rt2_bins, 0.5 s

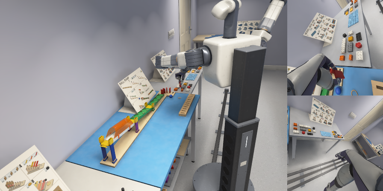R 409 -473 334, 0 0 -100, 100 0 0, 96, tips 15 -12 123, 21 106 124, 4 106 125, -13 107 122, -28 104 102. L 622 22 126, 2 18 -98, -100 10 -1, 13, tips 15 -26 124, 15 -64 126, 6 -44 63, -10 -42 56, -22 -41 51. Base. Camera -959 860 842, 87 -26 -42, -33 -94 -9

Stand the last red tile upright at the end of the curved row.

0 128 128 128 128 128 128 0 128 128 128 128 128 128 128 128 128 128 128 128 128 128 128 165 157 112 128 129 26 255 128 128 128 128 128 128 128 128 128 128 128 128 128 128 128 128 128 128
